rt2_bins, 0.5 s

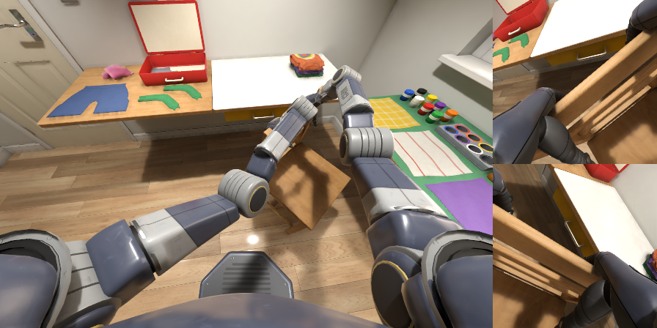R 731 -276 822, -5 -11 -99, 78 62 -11, 96, tips 15 -12 123, 21 105 125, 4 106 125, -12 107 121, -27 102 103. L 616 -150 808, -1 -20 -98, -80 -58 12, 96, tips 15 12 123, 21 -104 125, 4 -106 126, -12 -107 121, -28 -104 102. Base. Head 0 54. Camera 107 1 1328, 58 0 -82, 0 -100 0

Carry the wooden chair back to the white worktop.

0 128 128 128 128 128 128 0 128 128 128 128 128 128 128 128 128 128 128 128 127 129 128 128 128 128 128 128 128 0 128 128 128 128 128 128 128 128 128 128 128 128 128 128 128 128 128 128 128 128
